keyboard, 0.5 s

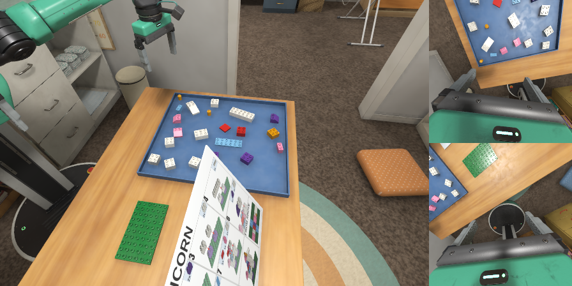R -420 293 252, 1 100 0, -55 0 -83, 110. L -183 360 656, 1 100 0, -55 0 -84, 110. Base. Camera 1398, -2 77 64, 100 3 0

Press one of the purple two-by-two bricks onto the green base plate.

R> d4 f2 w1 L> d4 f3 w1 B 20 52 -16.1
